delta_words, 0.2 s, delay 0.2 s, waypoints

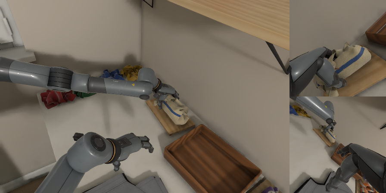R -30 575 382, 13 98 12, 73 -18 66, 96, tips 18 -13 122, 29 105 124, 6 107 124, -18 107 121. L 137 669 749, 8 100 3, -90 9 -43, 65, tips 17 -5 123, 27 -86 125, 6 -86 125, -16 -84 121. Camera 740, 2 64 77, 100 -3 0

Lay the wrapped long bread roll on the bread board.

R down 4 near 1 tipaway 0t500500501i500501500m500500500r500500500 L down 3 ccw 1 close 14t501487500i500507500m500502500r500502500
